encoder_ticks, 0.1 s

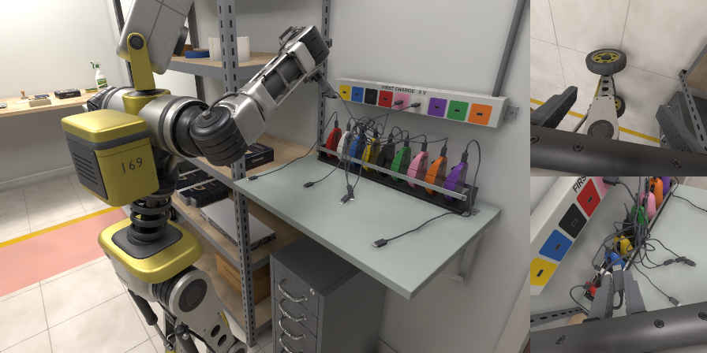R joints 119 7 -113 59 86 -97 -75, 600 -153 1205, 35 -52 -78, -87 -49 -7, 15. L joints 23 40 -108 46 -43 27 -133, 145 336 523, -23 -31 -92, 96 -24 -16, 110. Torso joints 467. Base. Camera -333 -665 1408, 68 59 -43, 64 -77 -3
3398,2128,763,2718,3021,941,1200,15,2310,2509,815,2572,1559,2358,534,110,467,0,0,2048

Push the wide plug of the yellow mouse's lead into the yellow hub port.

3393,2068,709,2685,2978,918,1186,0,2312,2511,813,2576,1558,2356,536,110,467,0,0,2048
